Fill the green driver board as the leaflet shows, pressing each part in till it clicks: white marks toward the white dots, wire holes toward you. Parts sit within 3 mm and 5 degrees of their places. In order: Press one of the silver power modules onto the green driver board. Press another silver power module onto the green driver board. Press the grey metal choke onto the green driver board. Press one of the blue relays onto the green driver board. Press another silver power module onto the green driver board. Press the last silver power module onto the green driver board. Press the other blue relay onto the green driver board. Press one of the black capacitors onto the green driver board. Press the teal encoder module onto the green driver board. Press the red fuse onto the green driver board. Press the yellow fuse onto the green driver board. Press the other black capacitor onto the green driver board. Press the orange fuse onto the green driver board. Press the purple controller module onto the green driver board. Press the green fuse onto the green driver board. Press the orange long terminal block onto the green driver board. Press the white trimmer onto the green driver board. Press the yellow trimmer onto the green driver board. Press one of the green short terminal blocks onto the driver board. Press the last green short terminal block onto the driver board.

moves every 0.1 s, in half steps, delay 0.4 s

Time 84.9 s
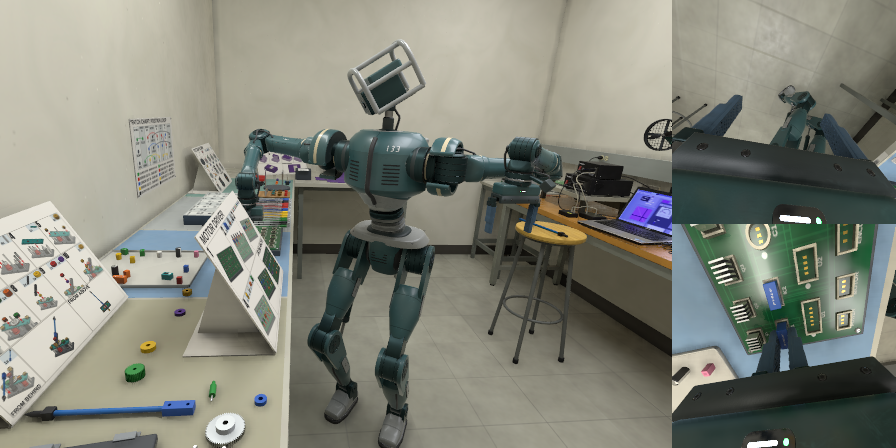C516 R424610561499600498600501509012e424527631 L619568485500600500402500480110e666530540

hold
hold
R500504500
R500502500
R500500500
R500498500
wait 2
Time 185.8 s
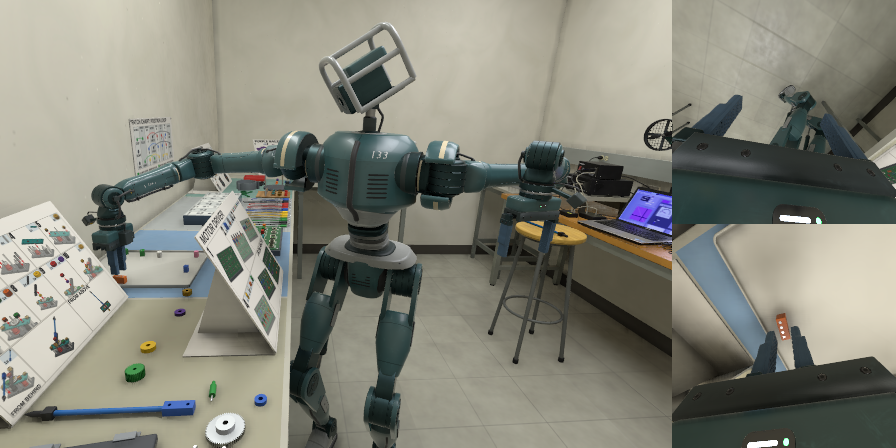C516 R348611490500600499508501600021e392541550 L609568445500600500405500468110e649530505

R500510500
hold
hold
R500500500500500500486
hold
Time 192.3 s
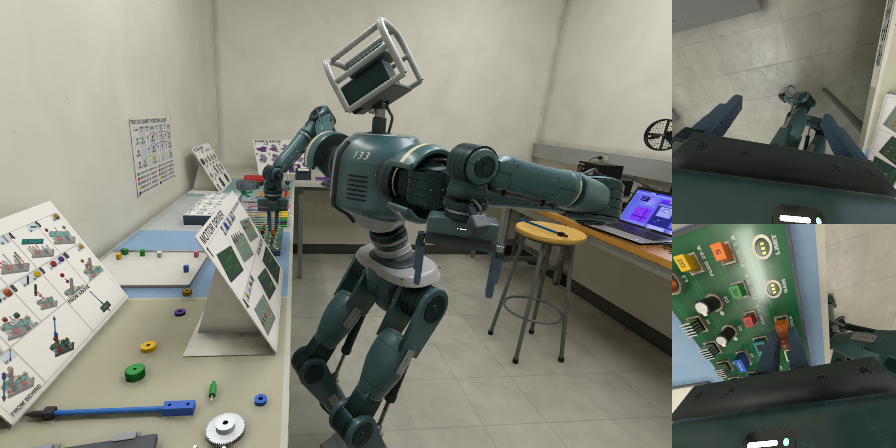C516 R442607587499600499600501509013e486502623 L553568396500600500405500532110e622530419

hold
R497500499
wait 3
R499502498
R498506496
R499510498500498500500
R500514500
R500514500
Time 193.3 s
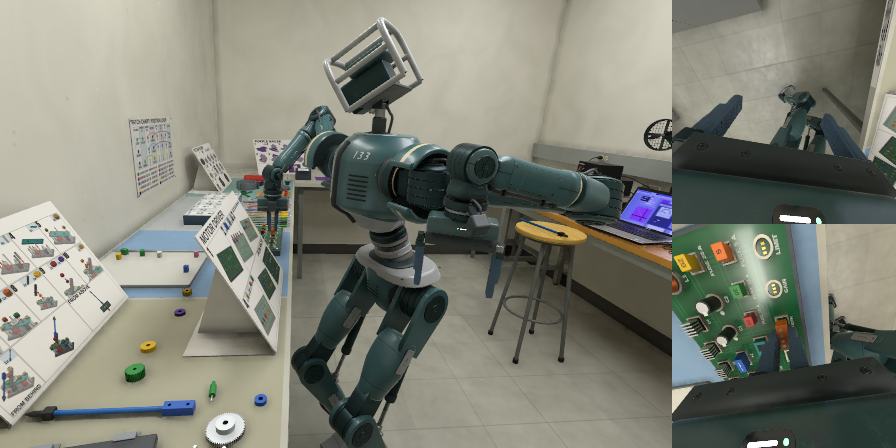C516 R442607587499600500600501509013e486503623 L553568396500600500405500532110e622530419

R500514500
R500512500
R500512500
R500514500
R498512501
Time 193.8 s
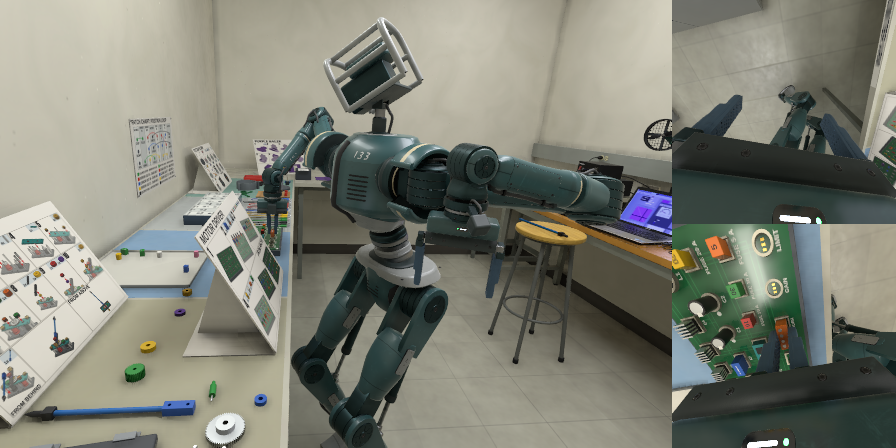C516 R442610587499600499599501510013e484504623 L553568396500600500405500532110e622530419

hold
hold
hold
R500506500
R500502500
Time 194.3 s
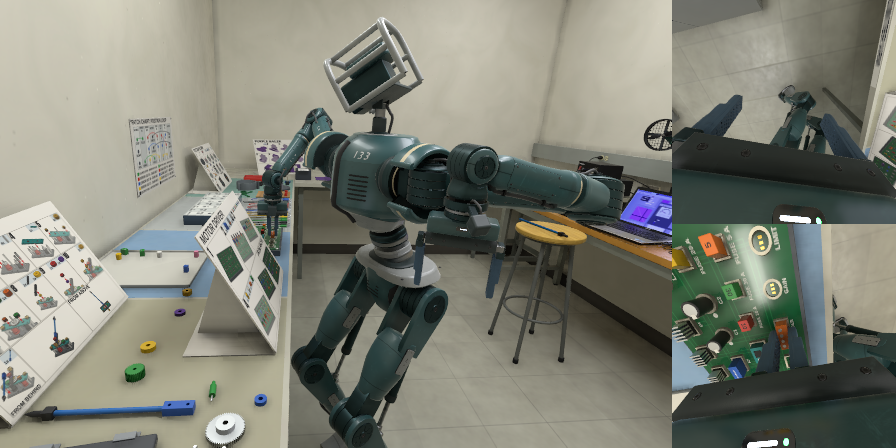C516 R442612586499600500599501510013e482505623 L553568396500600500405500532110e622530419

R500500500
hold
R500498500
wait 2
R500504500
R500508500
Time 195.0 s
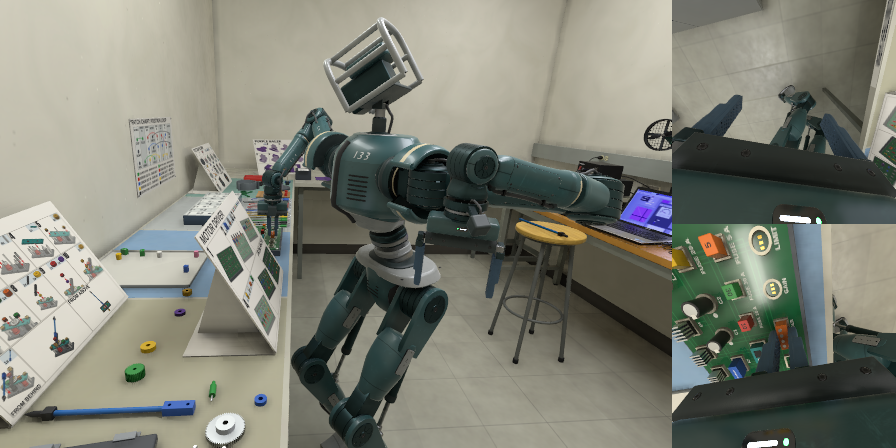C516 R442612587499600499599501510013e482505623 L553568396500600500405500532110e622530419

R500506500
R500504500500500500515
R500504500500500500510
hold
hold
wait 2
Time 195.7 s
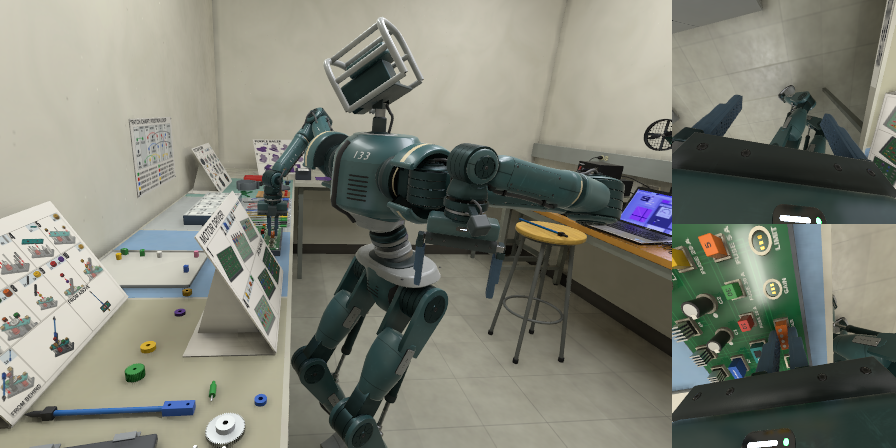C516 R442612587499600500599501510016e482505623 L553568396500600500405500532110e622530419

hold
hold
hold
hold
R500484500
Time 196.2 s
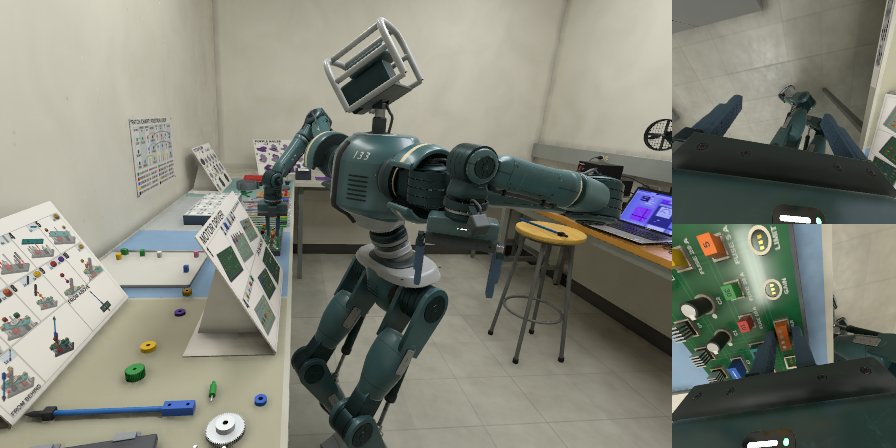C516 R442612587499600500599501510023e482505623 L553568396500600500405500532110e622530419

R497472499
R488474492500504500500
R470482483500510500500
R442490469499516498500e461540506
R419496455499522498500e437560506
R400498444500528500500e416574498
R388500436500532500500
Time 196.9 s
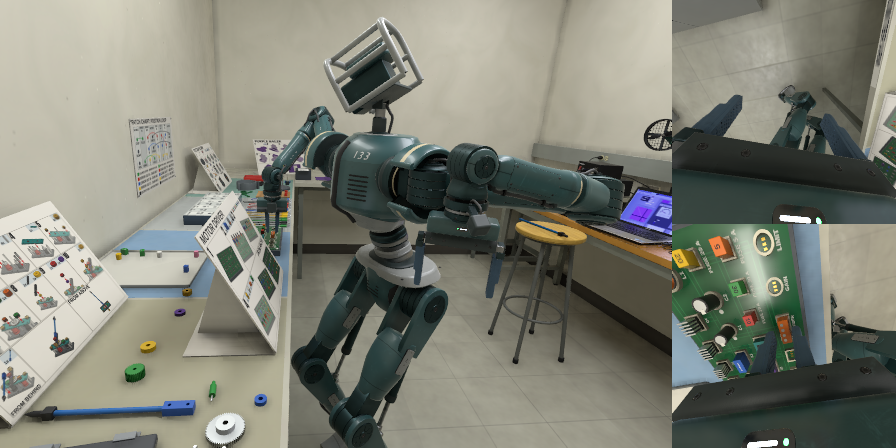C516 R441608586499600500600501509023e484503623 L553568396500600500405500532110e622530419

R383502434500532500500
R383504434501532502500
R383506434501532502500
R382508432501532502500
R383508434501532502500
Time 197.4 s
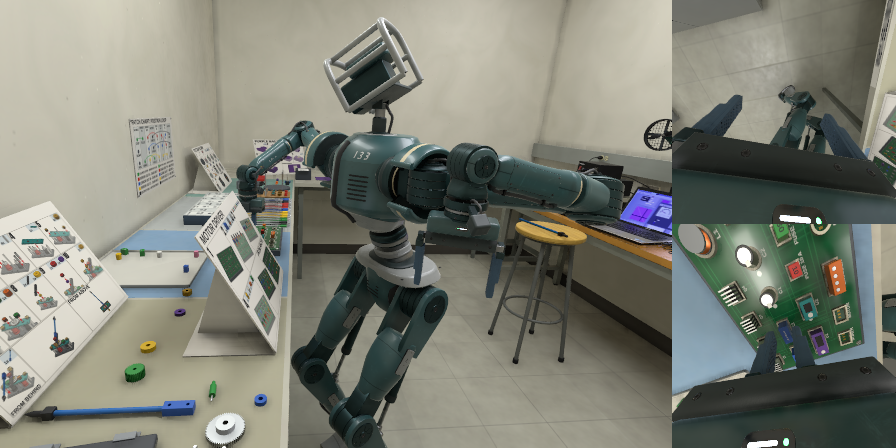C516 R419606574500600499599500487023e466519623 L553568396500600500405500532110e622530419

R383510434501532502500
R384512436501532502500e425552396
R384512436501532502500e427536381
R396512444501528502500
R415514453502524504500
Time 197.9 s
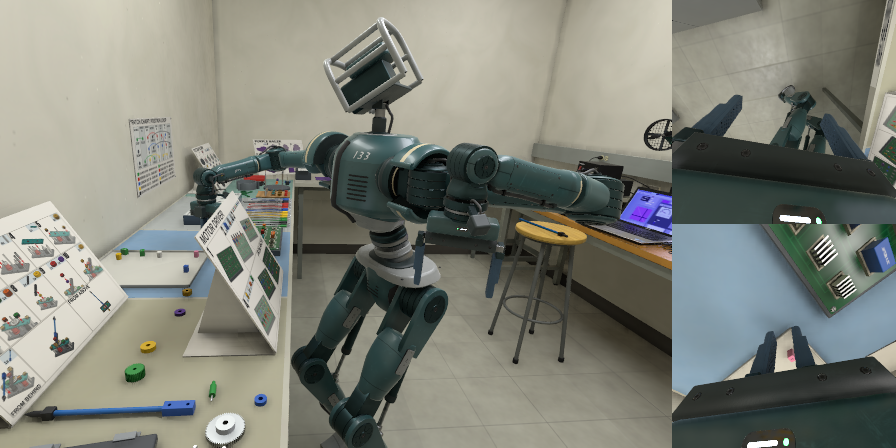C516 R387608557500600499591499458023e442544608 L553568396500600500405500532110e622530419

R441514472502516504500
R465512485502508504500
R481508497
R491504500
hold
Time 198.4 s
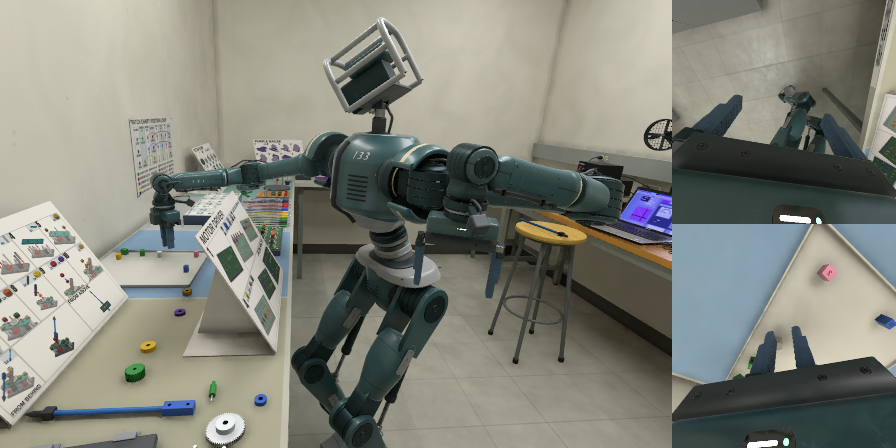C516 R361611542501600498577498436023e424553578 L553568396500600500405500532110e622530419

hold
R500500500500502500500
hold
R500500500500500500500
hold
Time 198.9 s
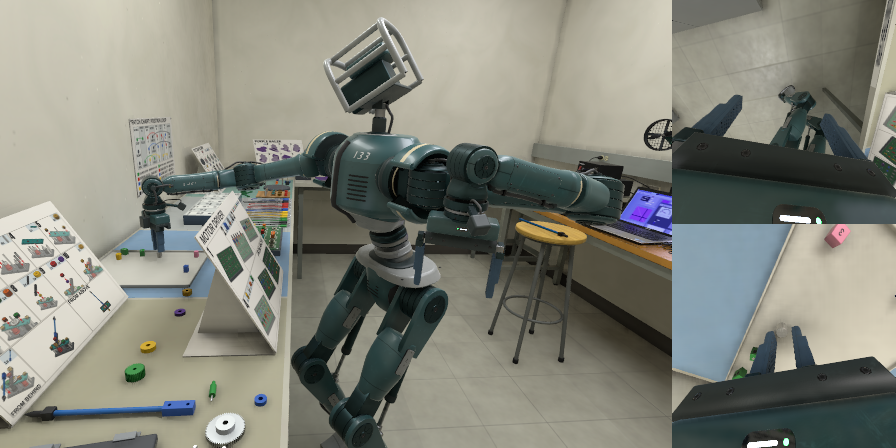C516 R354613539500600499573499432023e422553571 L553568396500600500405500532110e622530419

hold
R497504503
R495510504501500502500
R497514503
R501516502
R500514500
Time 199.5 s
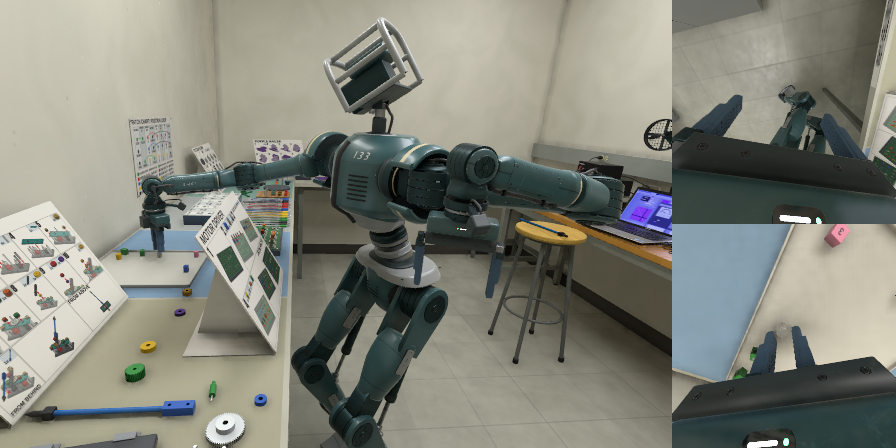C516 R354613539500600499573499432023e422553571 L553568396500600500405500532110e622530419

R500510500
R500504500
hold
R500500500500500500485
hold
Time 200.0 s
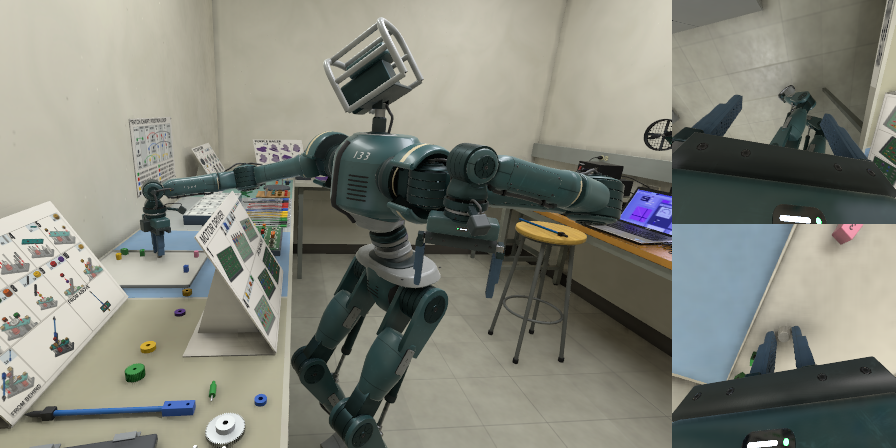C516 R354617539499600499573500432023e422554571 L553568396500600500405500532110e622530419

hold
hold
hold
hold
R500488500
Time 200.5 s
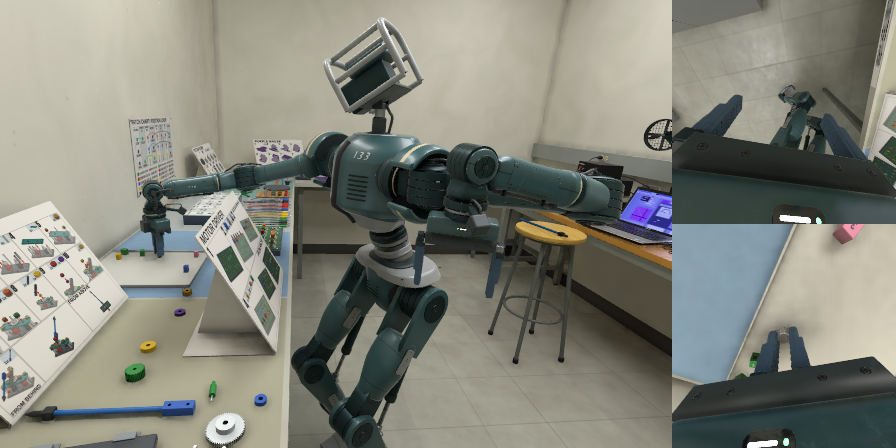C516 R354617539499600499573500432015e422554571 L553568396500600500405500532110e622530419

R501476502
R510476508
R525482517500502500500
R547480536500504500500
R567474551499504498500
R586472565499506498500
R597476570499508498500
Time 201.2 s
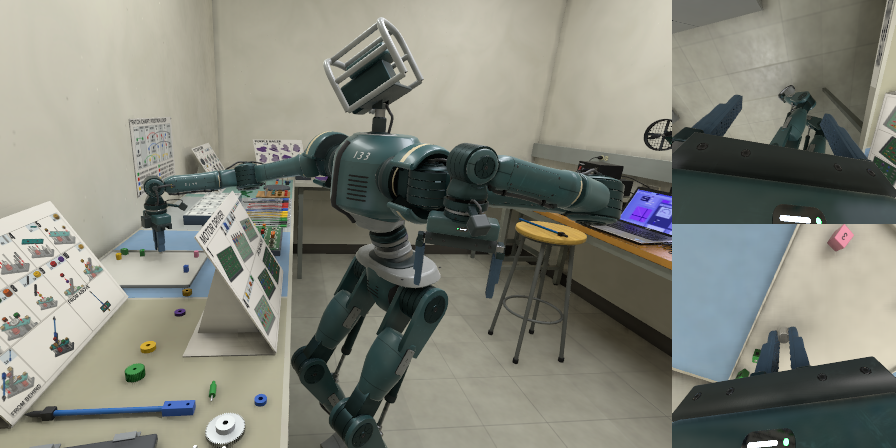C516 R355613540499600499573500432014e423553573 L553568396500600500405500532110e622530419

R602480575499508498500
R605482578499506498500
R605482578499506498500
R602482577499508498500
R602484577498508496500
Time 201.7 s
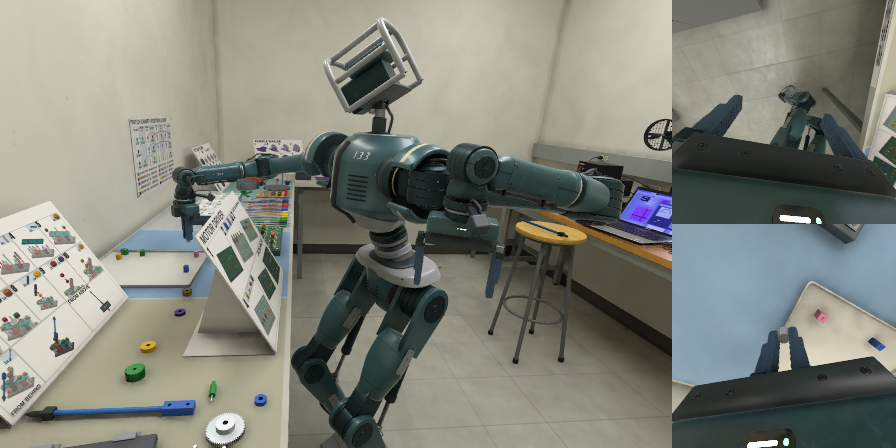C516 R376606556498600500569501428014e434548599 L553568396500600500405500532110e622530419

R605486578499508498500e598404544
R605490578499508498500e602412531
R602494577499508498500
R603502579499506498500
R602508575500506500500
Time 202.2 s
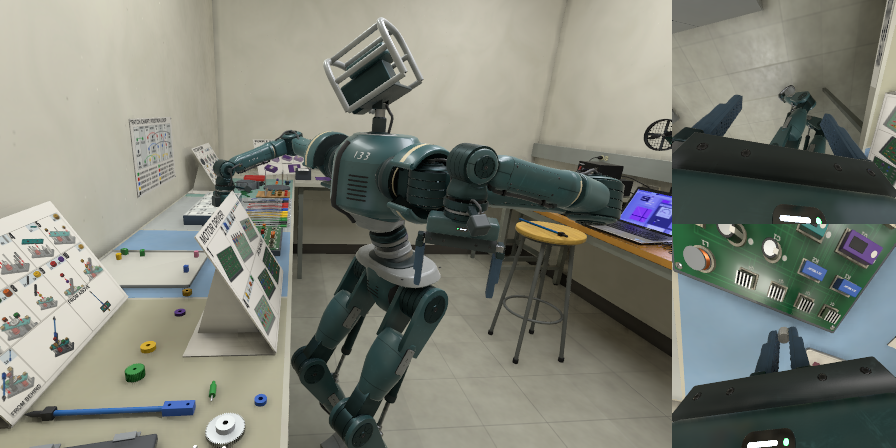C516 R404602576498600500565501424014e458527620 L553568396500600500405500532110e622530419

R589520566500506500500e576456494
R569530552502504499500e551480497
R543528533e525490497
R525518517500502500500
R512510508
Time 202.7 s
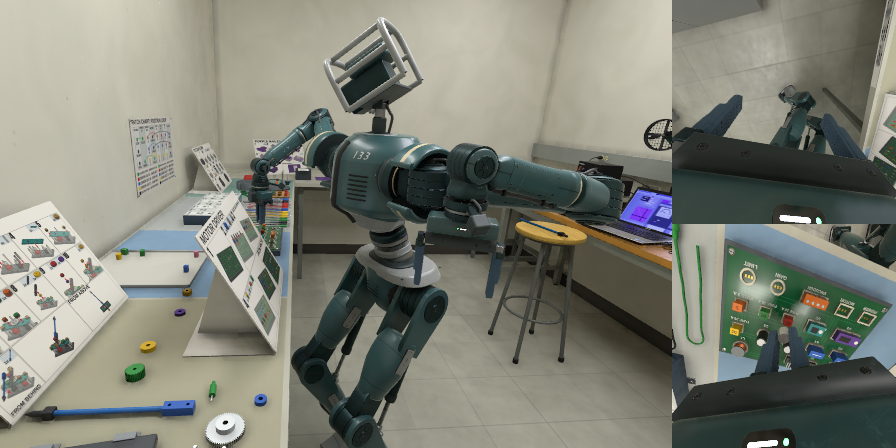C516 R429602594498600499560501420014e485505624 L553568396500600500405500532110e622530419

R503504503
R501502502
hold
hold
R499502498
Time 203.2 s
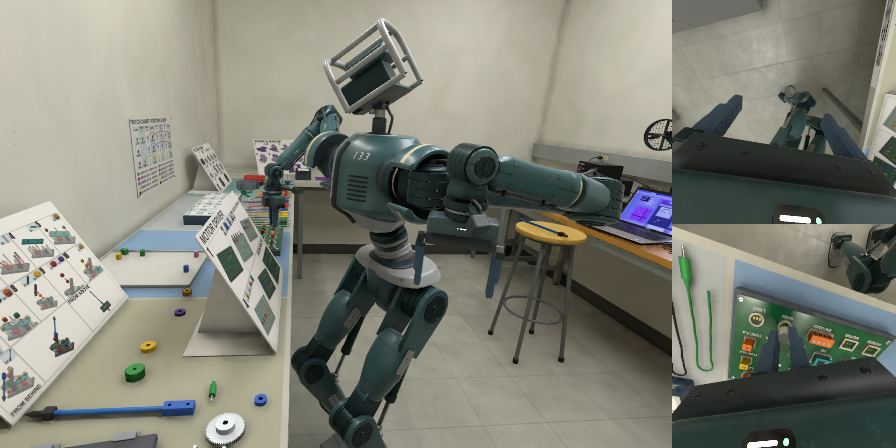C516 R440607602498600500558501419014e492502623 L553568396500600500405500532110e622530419

R498506496501500497500
R498510496
R499512498
R500514500
R500514500
R500512500
R500508500
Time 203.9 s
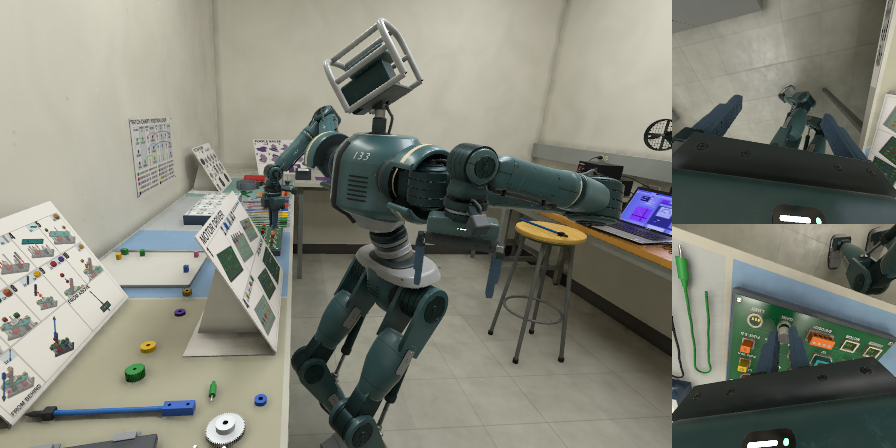C516 R440609601499600500558500419014e490502623 L553568396500600500405500532110e622530419

R500508500
R498508501
R498510501
hold
hold
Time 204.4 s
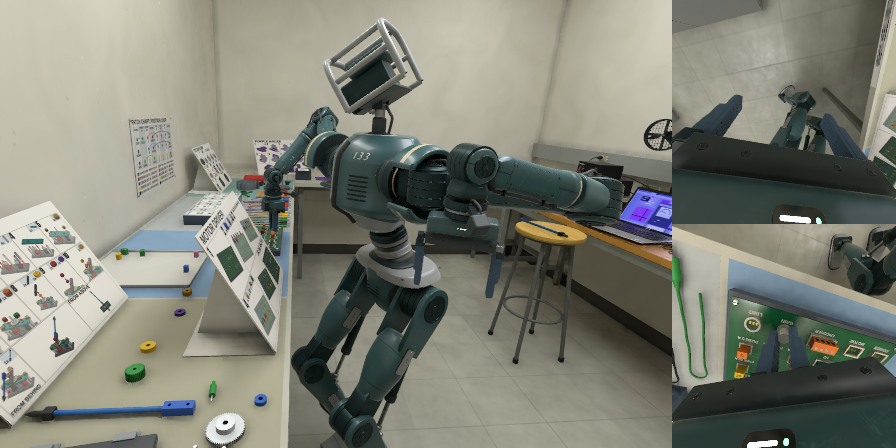C516 R440612601499600500558500418014e488503623 L553568396500600500405500532110e622530419

R500506500
R500502500
R500500500
hold
hold
R500504500
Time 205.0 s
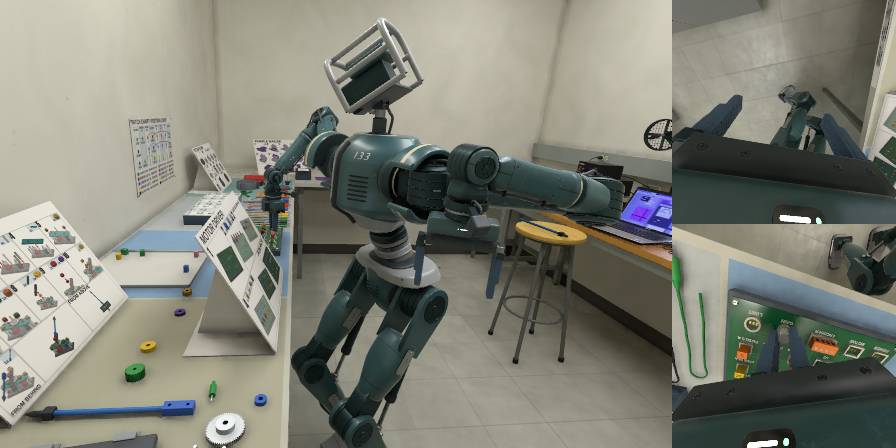C516 R440612601499600500558500419014e488503623 L553568396500600500405500532110e622530419

R500508500
R500506500
R500504500500498500515
R500504500500498500508
hold
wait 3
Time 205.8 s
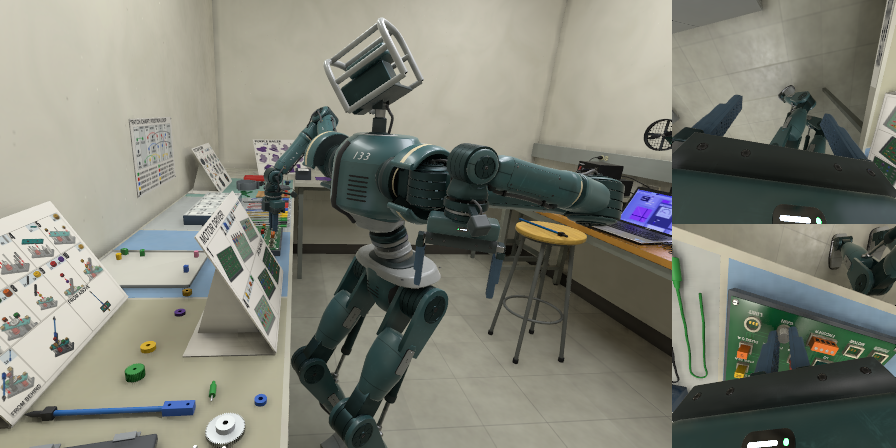C516 R440612601499600500558501419019e488503623 L553568396500600500405500532110e622530419

hold
hold
hold
hold
R500494500
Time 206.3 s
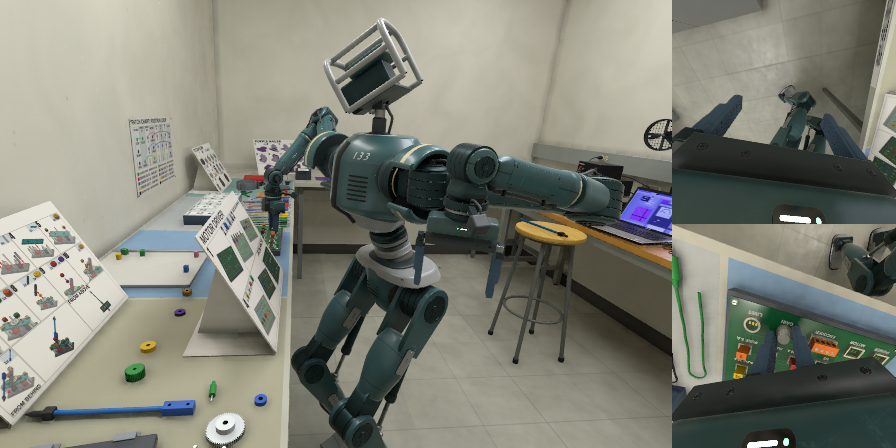C516 R440612601499600500559501419022e488504623 L553568396500600500405500532110e622530419

R500486500
R500480500
R497476499
R487476490499494498500
R475480478501484497500
R452486460505468496500
R430492446506454493500e427548509
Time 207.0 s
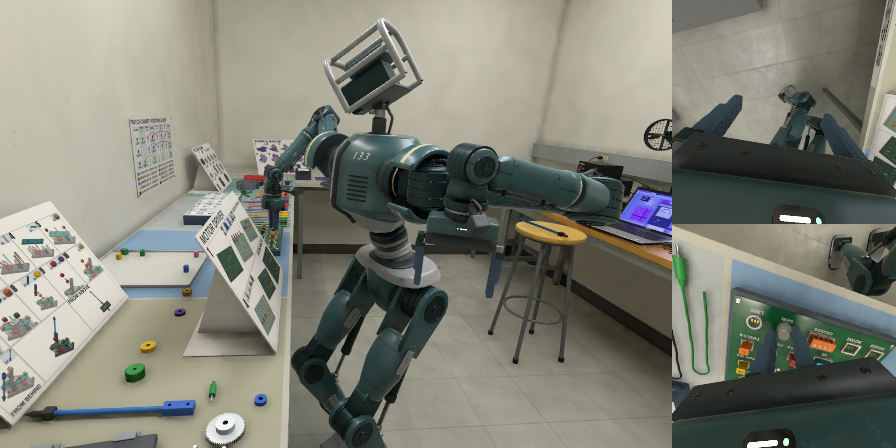C516 R440609601499600500559501419022e490502623 L553568396500600500405500532110e622530419

R412494432507444492500
R401496421510436493500
R398498419513434494500
R395498418514434496500
R396500419513434499500
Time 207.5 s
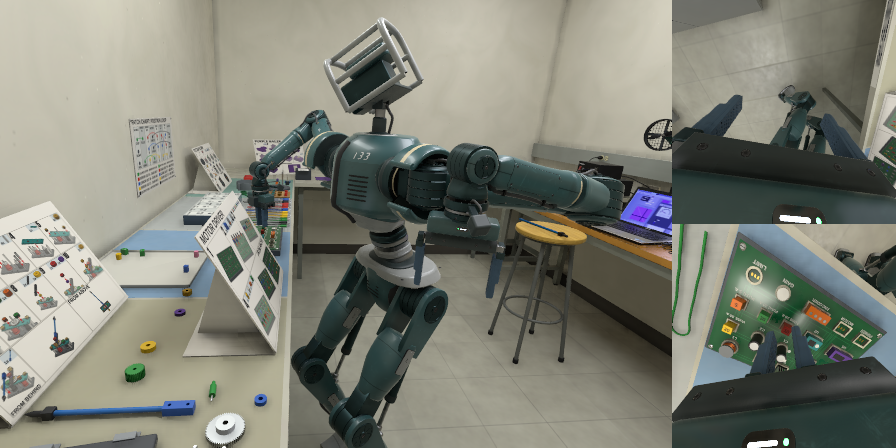C516 R428605592503600504578500438022e482507624 L553568396500600500405500532110e622530419

R396502419513434499500
R394504420513434501500
R393506417512434503500e421574411
R393506418511434506500
R390506416512432508500
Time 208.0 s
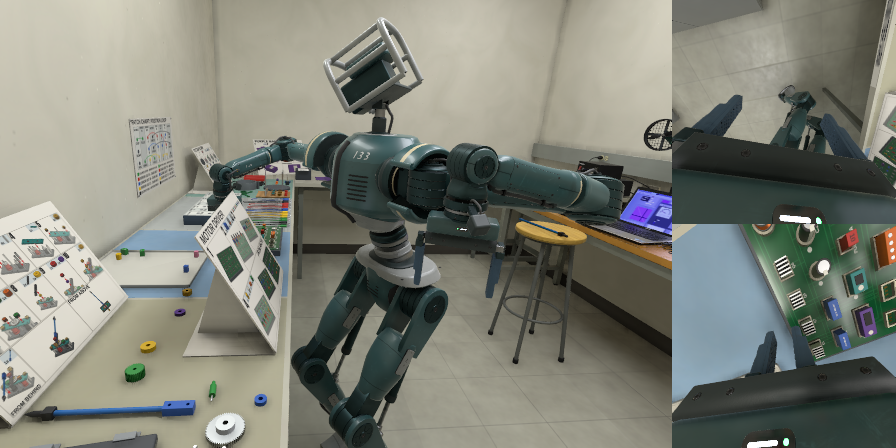C516 R400604571501599516600500494022e452532617 L553568396500600500405500532110e622530419

R391510417511432510500
R390510416509432511500
R390512416506432508500
R392514415502434505500
R405514424500442504500
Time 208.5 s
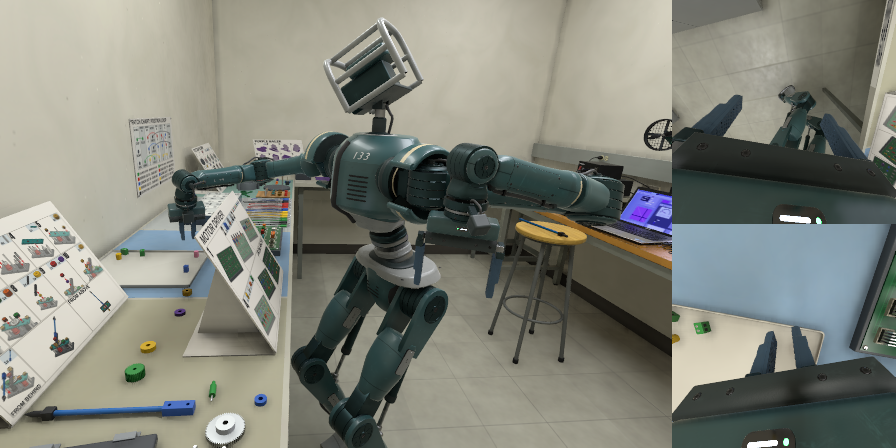C516 R372606549486596524585500552022e432552594 L553568396500600500405500532110e622530419

R419514437500450504500
R444514459500466504500
R466514478499482503500
R483510492499492503500
R492504497499496503500
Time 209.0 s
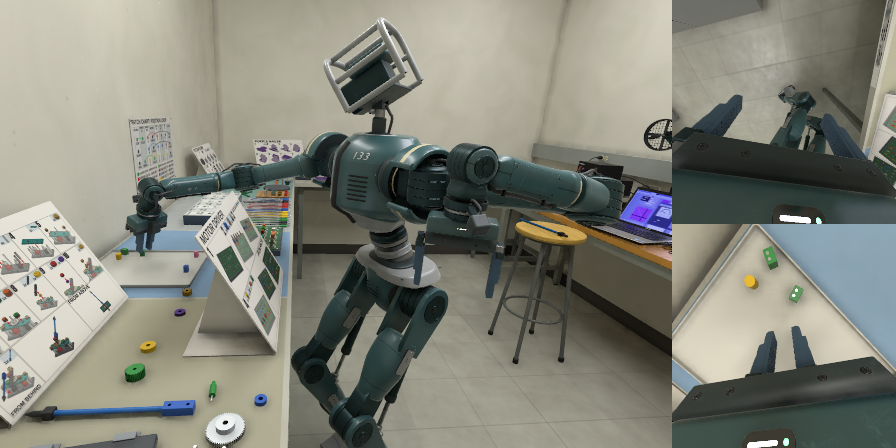C516 R345610528471595514543500590022e421554567 L553568396500600500405500532110e622530419

R496502500
hold
hold
hold
B500498501
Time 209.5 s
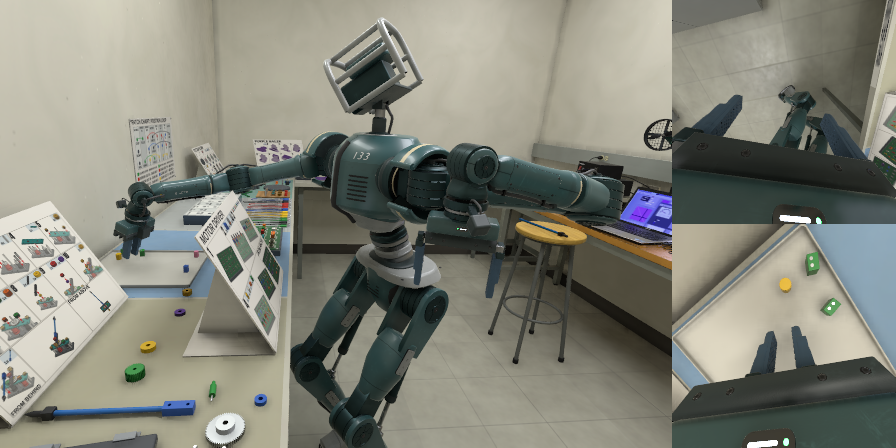C516 R339612523468594509531501595022e420554557 L553568396500600500405500532110e622530419

B499493503
B499486507
B499478510
B499472512
B498469513
B498467515
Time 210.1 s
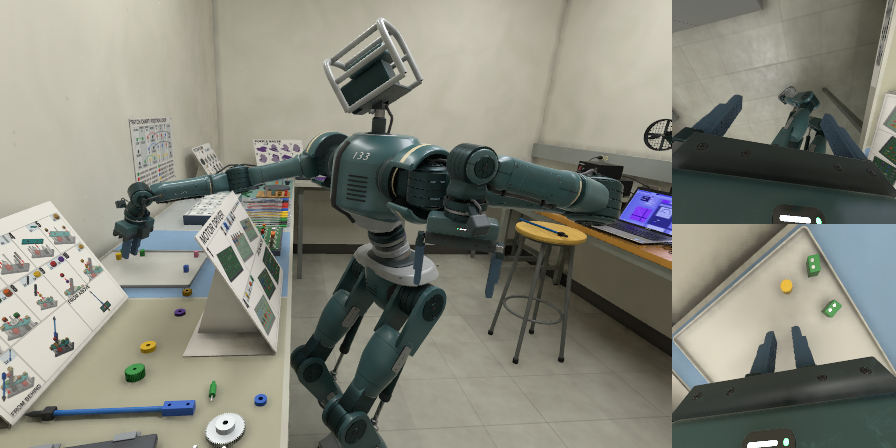C516 R338612523468594509531501595022e419554557 L553568396500600500405500531110e622530421

B498468515
B498470513
B498474511
B498479509
B499486507
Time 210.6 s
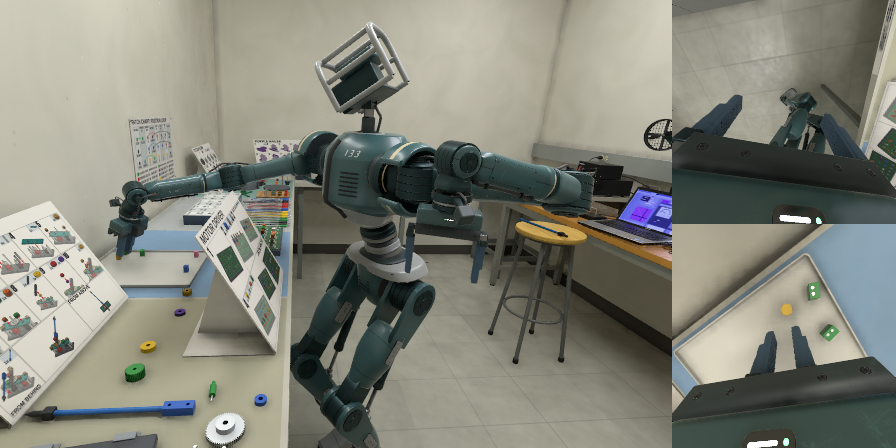C516 R331612527467594508526501596022e410554565 L551568411500600500404500527110e619530438

B500493503
hold
hold
hold
hold
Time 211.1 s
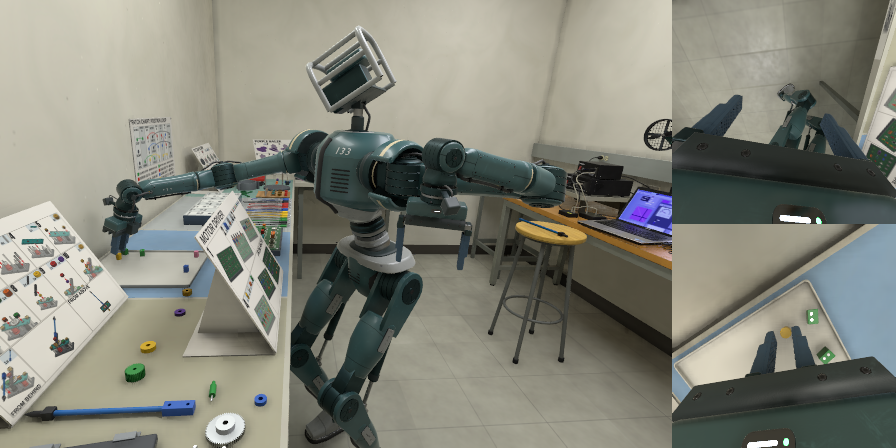C516 R324612531467594506523501597022e402554572 L549568423500600500403500523110e616530453

hold
R499504503
R499510504501500502500
R499516504
R499518503
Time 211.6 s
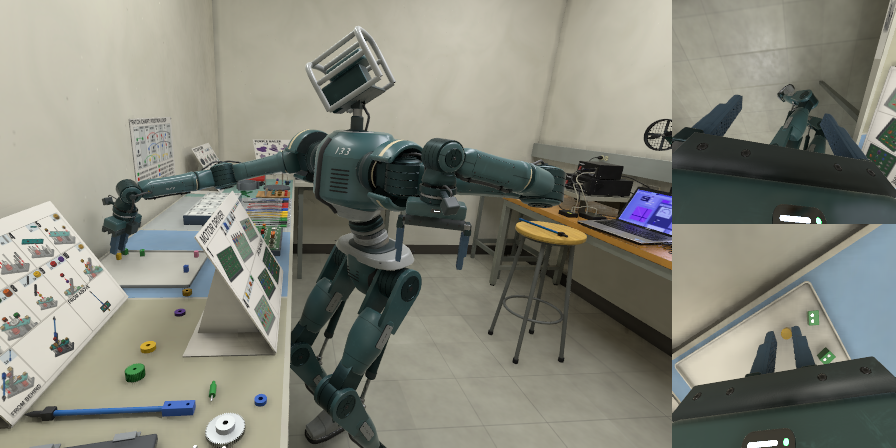C516 R324612531467594506523501597022e402554572 L549568423500600500403500523110e616530453

R500514500
R502510499
hold
hold
hold
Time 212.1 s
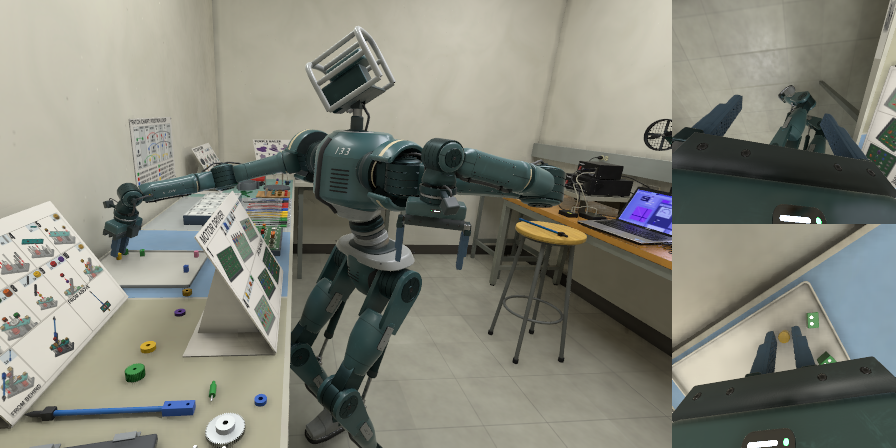C516 R324616532466594507523501597022e402555572 L549568423500600500403500523110e616530453

R500500500500500500485
hold
hold
hold
hold
hold
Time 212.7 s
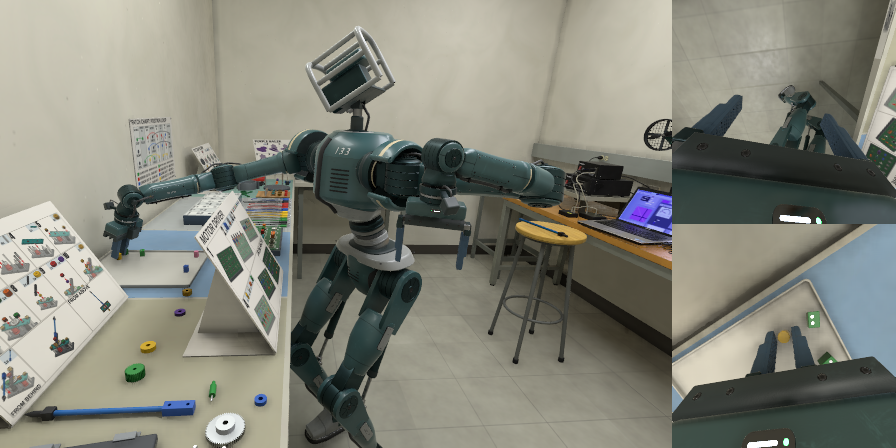C516 R324616532466594507523501597017e403555572 L549568423500600500403500523110e616530453

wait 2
R500490500
R500480500
R500472500
R503470501500502500500
R510468509500510500500
R524468521500520500500
R550474540500536500500
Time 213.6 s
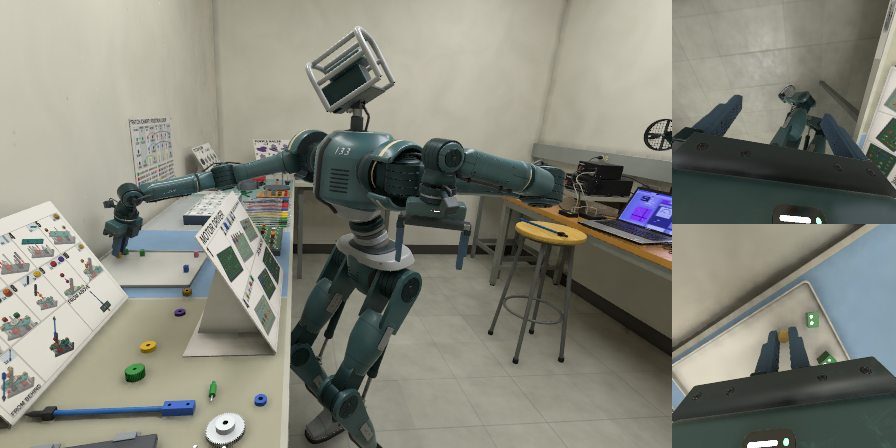C516 R324614532466594507523501597014e402555573 L549568423500600500403500523110e616530453

R573480559499552498500
R591482572499564498500
R604484581501574497500
R609486583501578497500
R609488583501578497500
